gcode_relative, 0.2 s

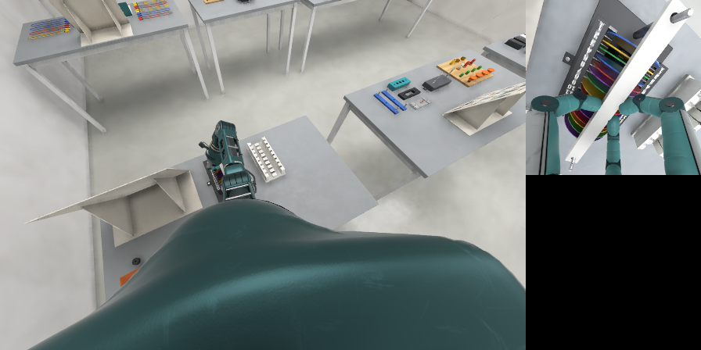R 568 47 913, 4 -7 -100, 21 -97 8, 23, tips 0 -27 137, 15 9 135, -13 8 137. Base. Camera 91 -18 1675, 44 -13 -89, -28 -96 0

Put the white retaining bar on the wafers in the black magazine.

G91 G1 X0.0 Y0.0 Z0.0 A0.0 B0.0 C0.0 S27.4
M100 (thumb) 0.0 -1.2 0.1
M100 (index) 2.2 1.1 0.2
M100 (middle) -1.1 1.0 0.0
